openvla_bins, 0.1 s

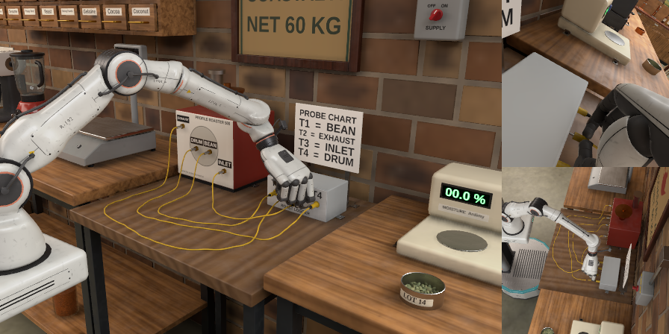R 124 118 1427, 2 91 42, 72 28 -64, 0, tips 24 55 154, 26 80 156, 10 64 89, -14 60 80, -31 59 72. Camera 580, 0 -95 -30

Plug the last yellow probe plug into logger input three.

129 127 130 128 128 128 0 128 128 128 128 128 128 128 128 128 128 128 128 128 128 128
